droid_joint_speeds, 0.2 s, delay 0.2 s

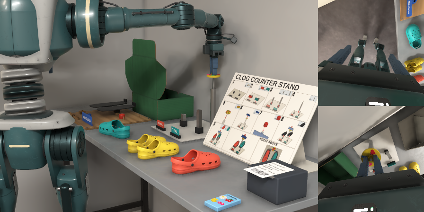R joints 97 72 -106 48 -82 85 -128, 429 -660 1045, 0 0 -100, -97 -23 0, 16. L joints 107 24 -101 132 -81 77 -75, 271 51 1078, 0 0 -100, 0 -100 0, 110. Torso joints 493. Base. Camera -1431 -455 1294, 98 1 -21, 1 -100 -1

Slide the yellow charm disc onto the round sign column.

[-0.23, -0.02, 0.00, -0.03, 0.10, -0.21, -0.02, 1.00, 0.00, 0.00, 0.00, 0.01, 0.00, 0.00, 0.00, 0.00, 0.000, 0.000, 0.000, 0.00]
